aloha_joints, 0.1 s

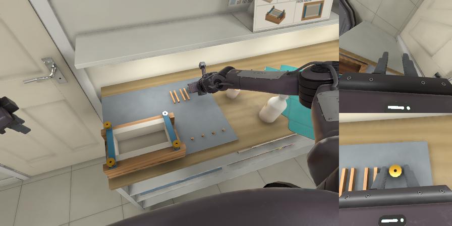R joints 76 47 -111 70 -17 -14 -73, 694 -315 27, 67 5 -74, 7 -100 0, 38. L joints 110 63 -111 95 -77 3 62, 527 360 200, 17 0 -99, 85 51 14, 32. Torso joints 815. Base. Head -16 54. Camera 127 -20 657, 56 -16 -81, -28 -96 0
[1.911, 1.099, -1.938, 1.663, -1.346, 0.059, 1.089, 0.29, 1.320, 0.815, -1.929, 1.230, -0.305, -0.244, -1.273, 0.34, 0.815, 0.000, 0.000, 0.000, -0.280, 0.939]

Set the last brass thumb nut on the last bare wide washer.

[1.911, 1.098, -1.938, 1.663, -1.346, 0.059, 1.089, 0.29, 1.320, 0.815, -1.929, 1.230, -0.305, -0.244, -1.273, 0.31, 0.815, 0.000, 0.000, 0.000, -0.280, 0.939]
